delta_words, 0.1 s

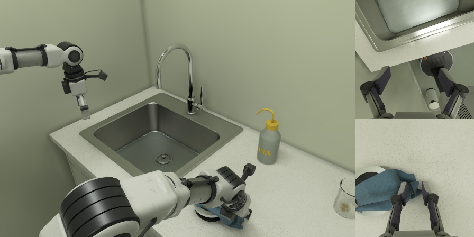R 146 675 538, 27 89 37, 81 0 -59, 30. L -364 524 882, 0 100 0, 42 0 -91, 96. Camera 1632, -3 54 84, 100 5 0

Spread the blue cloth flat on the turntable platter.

R up 2 L right 0
